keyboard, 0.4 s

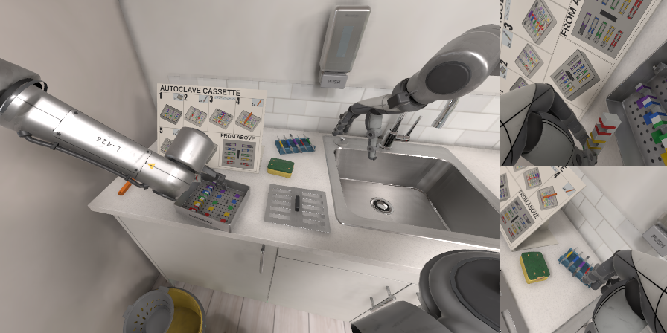R 276 280 423, 0 100 0, -31 0 95, 104, tips 9 -10 133, 25 112 135, 6 113 135, -11 113 131. L -212 404 424, -54 84 2, -4 1 -100, 0, tips 17 -39 133, 18 -61 135, 7 -49 68, -11 -46 60. Base. Head -18 41. Camera 491, 0 65 76, 100 0 0

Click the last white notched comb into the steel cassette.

L> d31 s17 e27
